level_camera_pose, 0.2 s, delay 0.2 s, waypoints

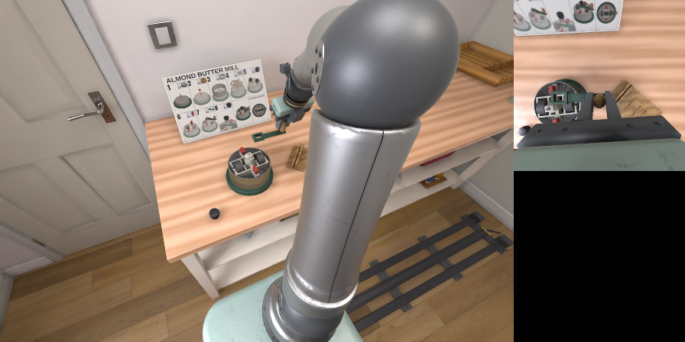R 83 456 572, -15 93 33, 90 0 43, 20. Camera 628, 0 77 64, 100 0 0
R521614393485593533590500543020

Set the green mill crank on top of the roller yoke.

R512616384480593530584500554000
